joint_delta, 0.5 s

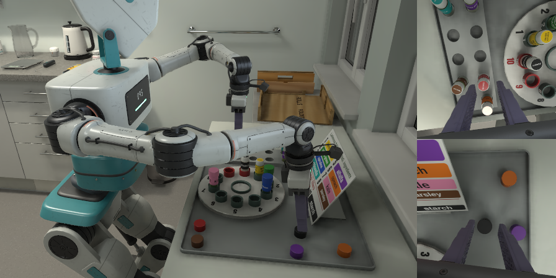R joints 94 24 -97 61 -90 81 -132, 631 -189 59, 15 -2 -99, -17 -99 -1, 46. L joints 108 44 -101 107 -77 88 -118, 436 186 113, 0 -1 -100, 0 -100 1, 41. Torso joints 256. Base. Camera 490 -912 642, -13 89 -44, 99 14 -1

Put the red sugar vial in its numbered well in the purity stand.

R500499500499500500500500 L483510491510481488498500 B500500500
